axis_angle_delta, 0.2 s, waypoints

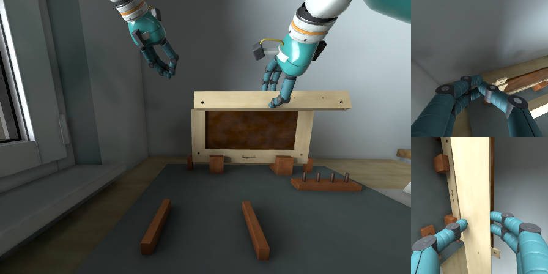R 437 -389 281, 69 -42 -60, 51 -31 80, 35, tips 0 -28 145, 12 24 147, -12 24 146. L 648 -175 362, 51 -61 -60, -79 -62 -4, 0, tips 0 6 145, 12 -3 146, -12 -3 146. Base. Head -29 10. Camera 189 -46 235, 86 -48 -18, -49 -87 0

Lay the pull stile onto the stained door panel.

right position: 1.5 -0.4 3.0; rotation: -0.55 -0.83 0.00 7.0; gripper: 2.0; thumb: 0.0 1.7 -0.6; index: 0.0 -1.1 -0.3; middle: 0.0 -1.0 -0.3
left position: 0.0 0.0 0.0; thumb: 0.0 0.0 -0.1; index: 0.0 0.0 -0.1; middle: 0.0 0.0 -0.1
